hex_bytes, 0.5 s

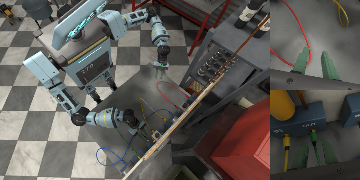R 31 1015 140, 46 76 -45, -70 -1 -71, 30. L 159 971 580, -13 76 -64, -98 -2 18, 29. Base. Camera 1096, -3 90 44, 100 3 0

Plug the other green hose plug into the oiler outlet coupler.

631B6A3F6A7081851FBB4800800800800800800BD7800800800
